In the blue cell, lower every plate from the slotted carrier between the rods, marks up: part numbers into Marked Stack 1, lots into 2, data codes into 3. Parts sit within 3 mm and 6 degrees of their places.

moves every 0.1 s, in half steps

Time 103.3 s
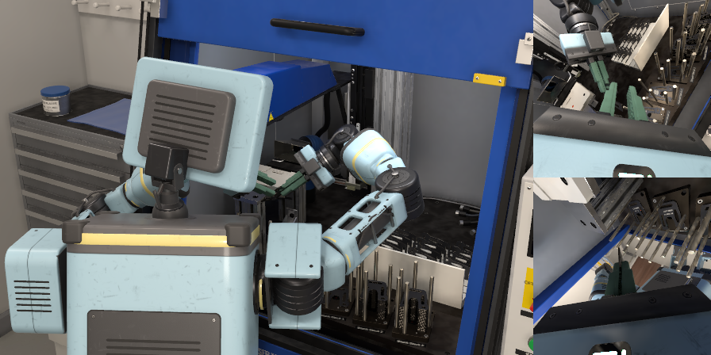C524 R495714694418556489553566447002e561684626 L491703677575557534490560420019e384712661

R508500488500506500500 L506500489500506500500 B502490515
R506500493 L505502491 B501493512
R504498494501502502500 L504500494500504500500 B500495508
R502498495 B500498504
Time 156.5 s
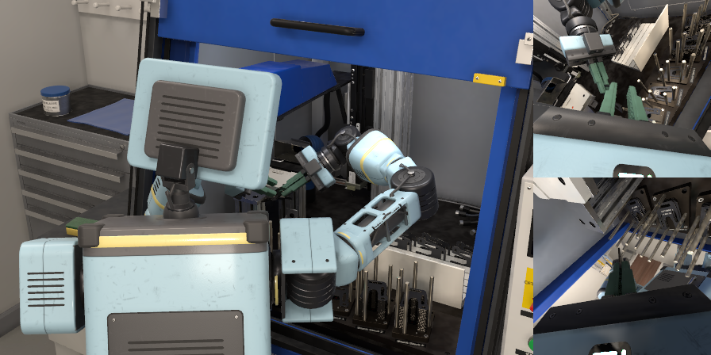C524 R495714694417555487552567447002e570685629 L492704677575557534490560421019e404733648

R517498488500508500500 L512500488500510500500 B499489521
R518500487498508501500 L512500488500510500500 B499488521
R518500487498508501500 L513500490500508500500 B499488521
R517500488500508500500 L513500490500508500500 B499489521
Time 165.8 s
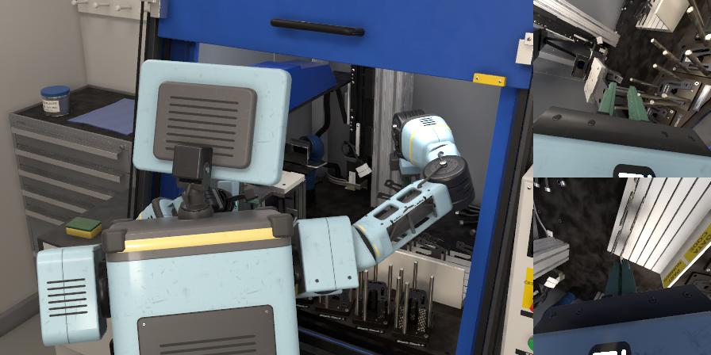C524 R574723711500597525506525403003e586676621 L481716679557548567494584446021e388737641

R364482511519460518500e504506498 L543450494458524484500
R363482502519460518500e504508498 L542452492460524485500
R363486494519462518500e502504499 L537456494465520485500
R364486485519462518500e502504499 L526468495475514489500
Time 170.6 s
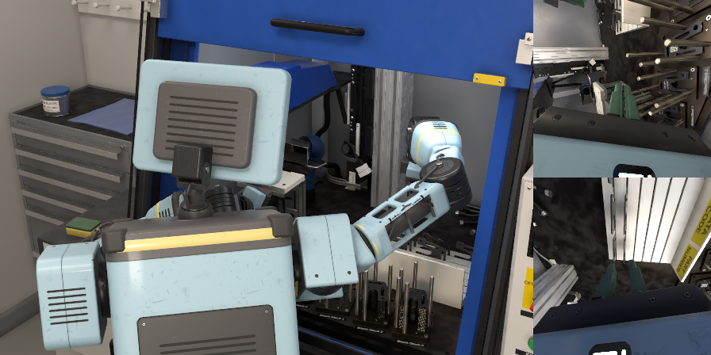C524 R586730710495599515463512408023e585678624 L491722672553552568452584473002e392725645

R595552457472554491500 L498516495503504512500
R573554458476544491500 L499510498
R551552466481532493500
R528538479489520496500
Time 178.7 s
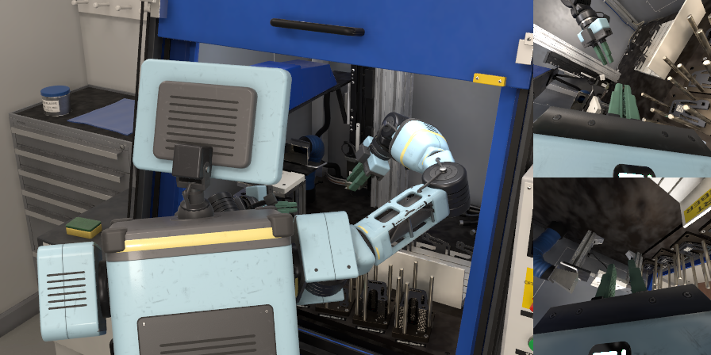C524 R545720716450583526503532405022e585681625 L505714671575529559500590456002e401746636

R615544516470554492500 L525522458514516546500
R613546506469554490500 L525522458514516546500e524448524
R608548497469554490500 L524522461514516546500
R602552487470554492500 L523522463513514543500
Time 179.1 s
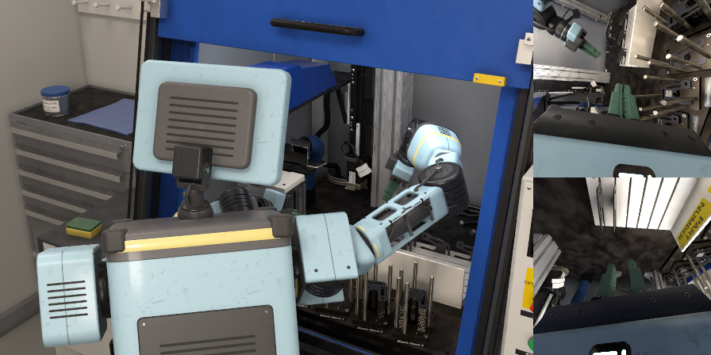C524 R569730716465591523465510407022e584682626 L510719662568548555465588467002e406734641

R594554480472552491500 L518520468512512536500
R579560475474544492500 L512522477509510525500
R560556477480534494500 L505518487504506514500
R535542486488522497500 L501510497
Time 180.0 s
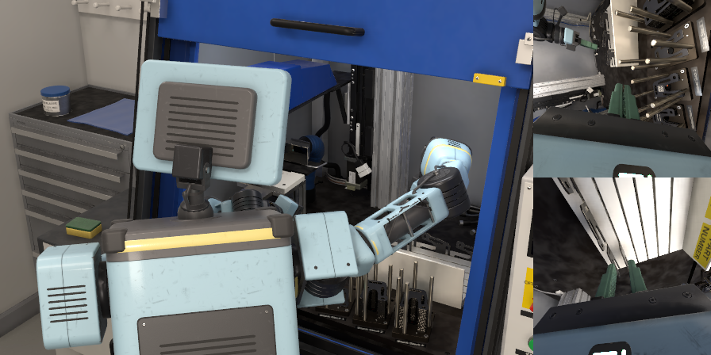C524 R586744711476596515437496422022e585685627 L512724658563556554449582474002e410728642

R496508502501494497500 L501506497
R493518503503490497500 L501514497
R490534507504486498500 L502532499502500499500
R488544508504486498500 L502552499
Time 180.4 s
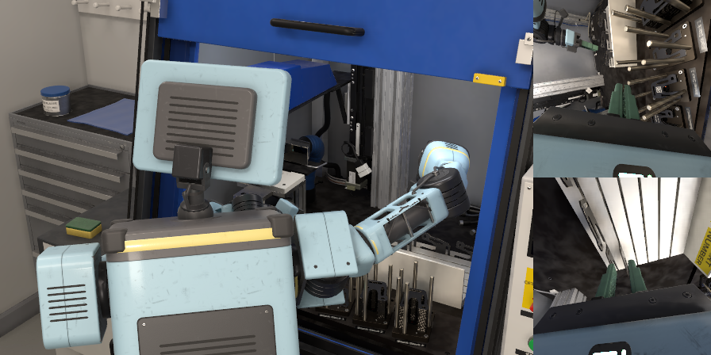C524 R584748712477596515442499418022e585686628 L512727657563556554449582475002e410730642

R487550510501490497500 L501572502502498495500
R486550508 L502580504501494487500
R488548508 L502586505500488471500
R490542507 L505584506503482459500
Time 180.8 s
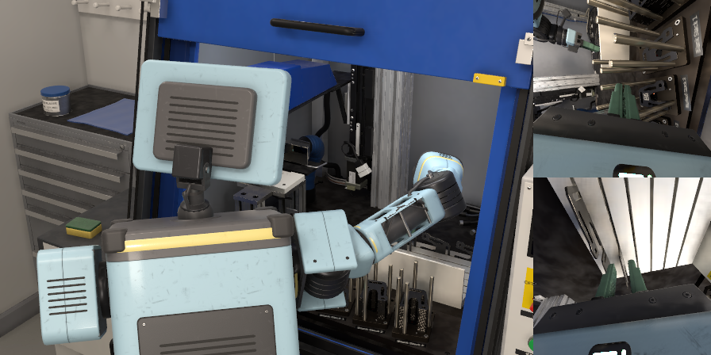C524 R581759714477596514446499416022e583689631 L513744658566548557460587473002e405744637

R494532505502500499500 L505576506503482457500
R496520502 L505562506502484460500
R500510500 L506544504501488473500
R500504500501500502478 L506528499501494487514
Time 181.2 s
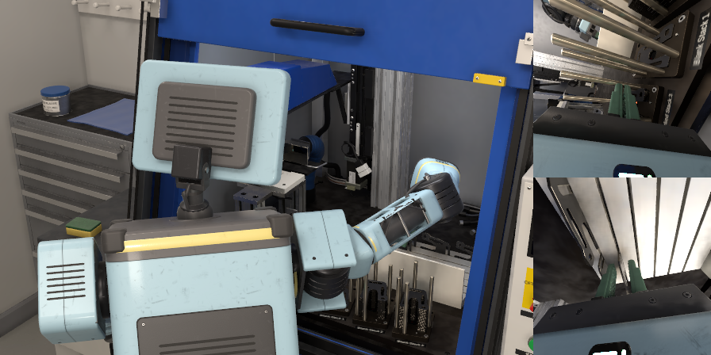C524 R580764714478596515446500416022e582690632 L513758660569529567488595471002e401762624

R501500502 L506510499499498494500
hold
L501498502
R500498500
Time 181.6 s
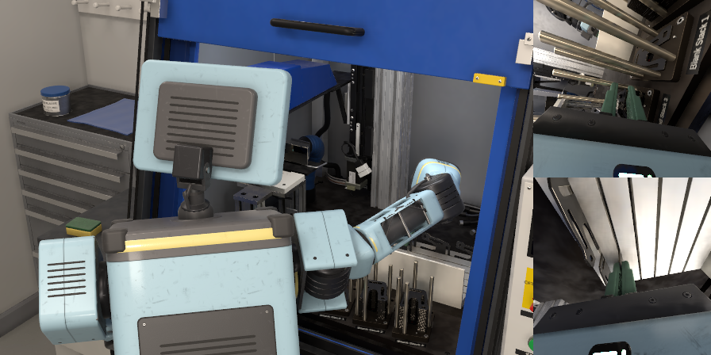C524 R580764715477596515446500416003e583690632 L514759659569527567491595471016e401764622

R500486500 L502500495
R500470500e504492494 L507498486
R499438498e506484489 L513496475
R497406499e503472488 L513492470
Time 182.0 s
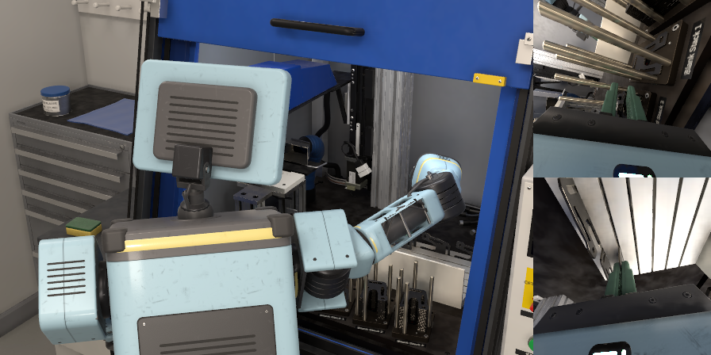C524 R580757715477596515446500416002e583689631 L515759657569527567491595471016e403764621

R492386501501496502500 L507472473
R480382505503492503500 L500446480500500500503
R454390510510480507500 L497414488
R427402513515468513500 L496392495498500501503
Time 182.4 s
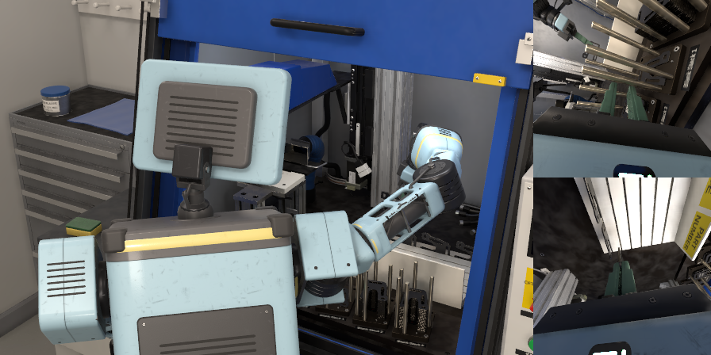C524 R575733716473595517453502412002e582680629 L516747652569527567491595471019e407761623

R405418514519458518500 L495384502496502500500
R391430512524452520500 L486390513491502500500
R384446506525448522500 L472410530479502498500
R381456499526446523500 L458428543469504499500
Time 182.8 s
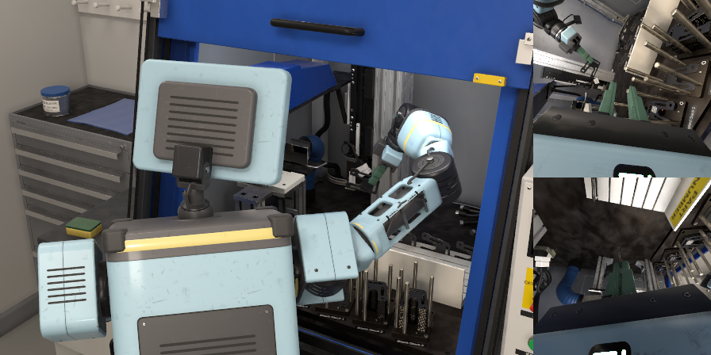C524 R553717718455587519484514402002e580677630 L513724655570532564491593463021e412751630

R381468490526446523500e502514505 L449442553462504498500e474450540
R383476483528448523500 L445448558459504497500e463440545
R386486475528448523500 L443448559459504497500e468448536
R388494465526446523500 L444450556460506498500e469446534
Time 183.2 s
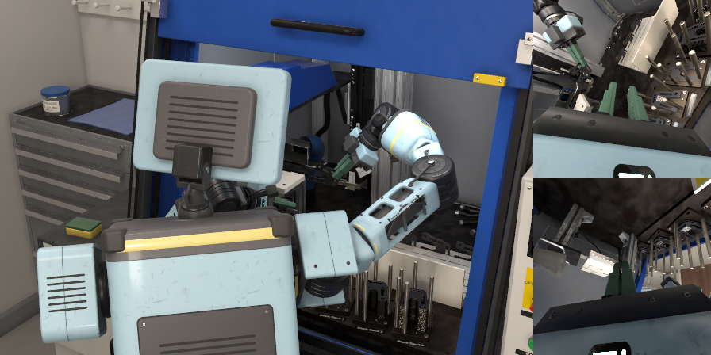C524 R528712714435575513519533408002e580680631 L501713667573548550491578438021e406740638

R392500454526446523500 L450454551463506497500e466440531
R397506447526446523500 L458460543468504497500e475450522
R405508440526448523500 L473472528479502498500
R413514438523450522500 L486486513489502500500
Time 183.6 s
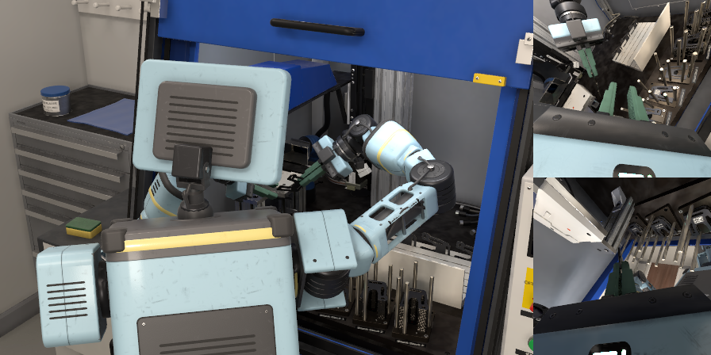C524 R505712703421561498545555430002e580684633 L492704676575556535490562422021e401730643

R434512446519460518500 L495496504496500500500
R456510461514472511500 L500500500
R478504479507486506500
hold
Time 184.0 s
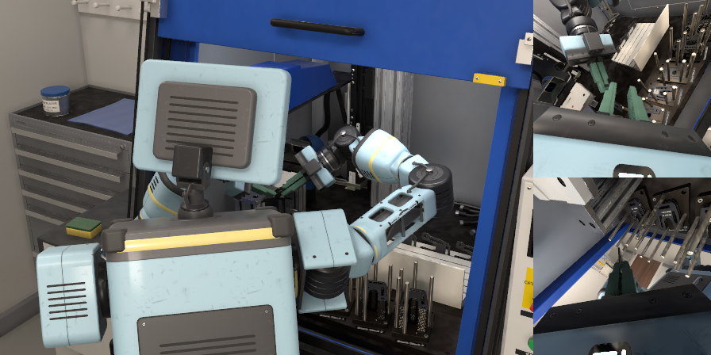C524 R495714694418555486553566447002e579686635 L492704677575557534490560421021e401730643

L500500500
hold
hold
L502502504503492497500
L505506511505480491500
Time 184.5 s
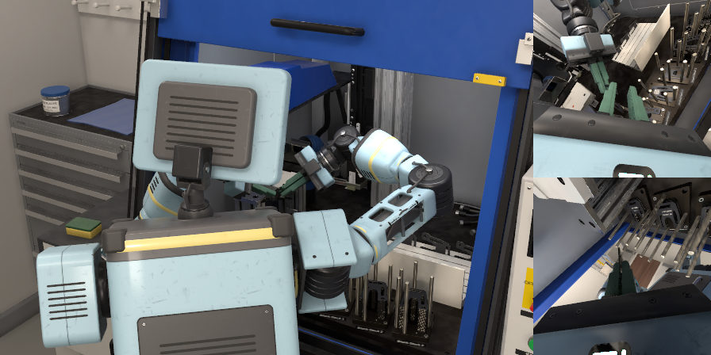C524 R495714694418555486553566447002e579686635 L492704677575556536493561421021e401730643

L510512517510464482500
L512512521513452476500
L512512523516446473500
L511512524518444472500
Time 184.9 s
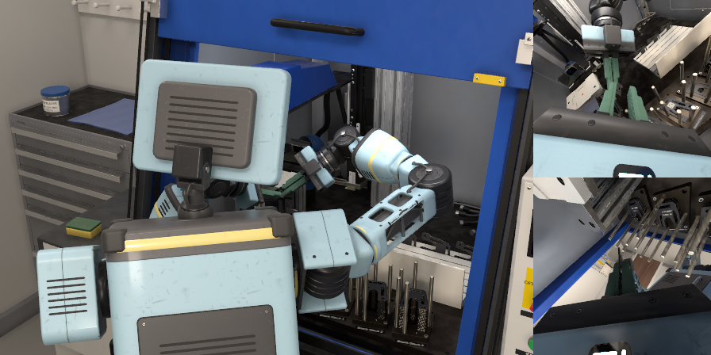C524 R495714694418555486553566447002e579686635 L494706681566540564527566430021e404739639

L508510518517452475500
L505506511514466483479e522520486
R499500498 L501504506507480490500e507504497
hold
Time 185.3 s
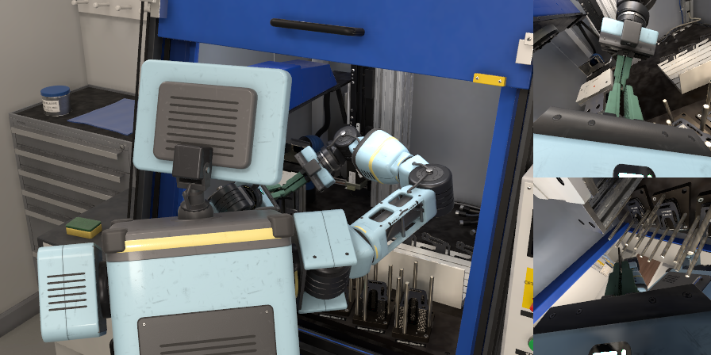C524 R495714694418555486553566447002e580686635 L495708684551525583553566447003e408744636

hold
R498498501500500500520
hold
R500498500 L501500502
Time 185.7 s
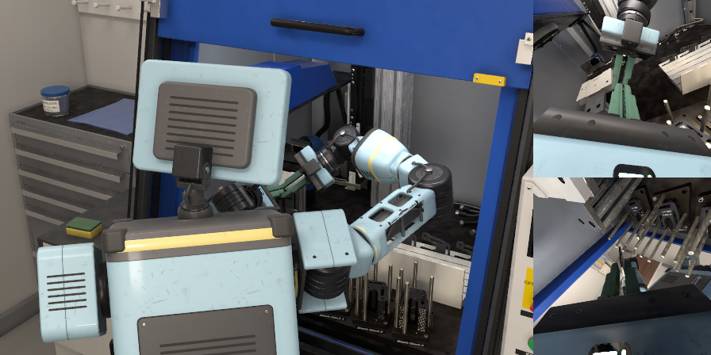C524 R495714694418555486553566448018e579686635 L495708684550525583553566447002e408744636

hold
R503500501
R512494503
R527488507499502498500 L500500500501500502500
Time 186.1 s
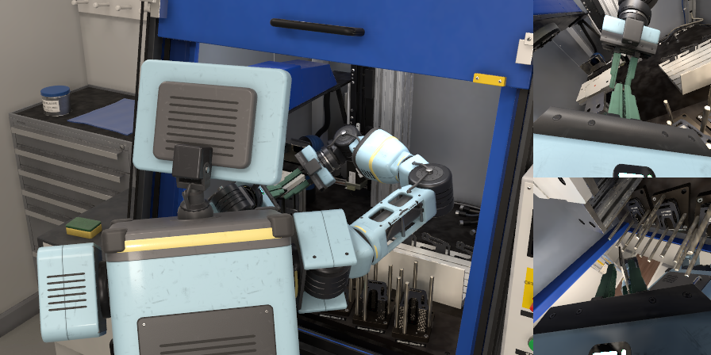C524 R496713694418555486553566447022e580686635 L495708684550525583553566447002e409743636

R553490520495510494500 L497502499502502505500
R574498537492520486500 L491504500505504511500
R590518554488532477500 L480510500508508523500
R596534562484542470500 L471516500511512534500
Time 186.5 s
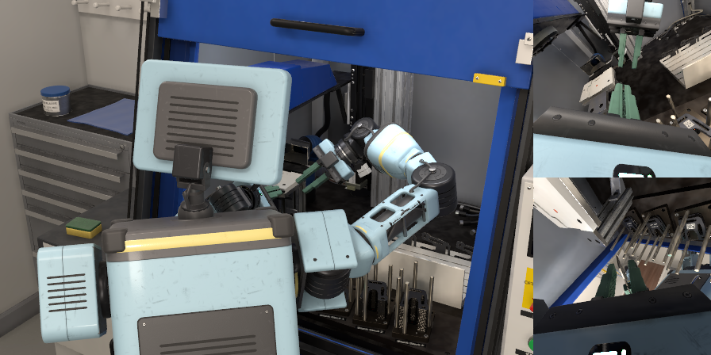C524 R510714702422562494551558436022e581685633 L493709684550527582545573448002e405742637

R602544561483546466500 L465518500512514541500
R608544555484546464500e496492502 L461518502513514544500
R617542546484546464500e498498501 L461520502514516546500
R622542537483548466500e497494503 L461520500514516546500
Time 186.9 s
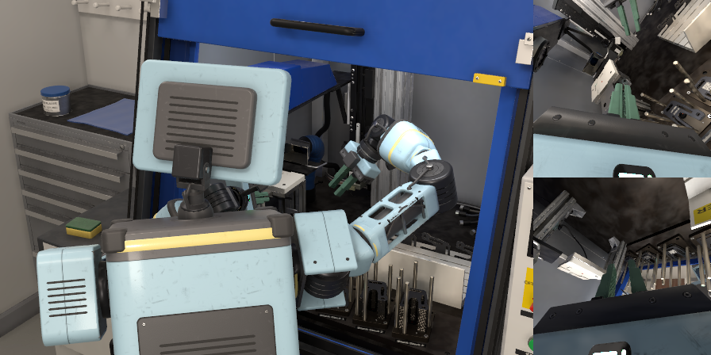C524 R534723714441580508537536415022e580683633 L485713685549535580513587453002e394736641

R624540527482548464500e496490500 L461520500514516546500
R625538518482546464500 L461520500514516546500
R628536511484546464500 L459520501514514546500
R631530503484548464500 L460520503513514544500
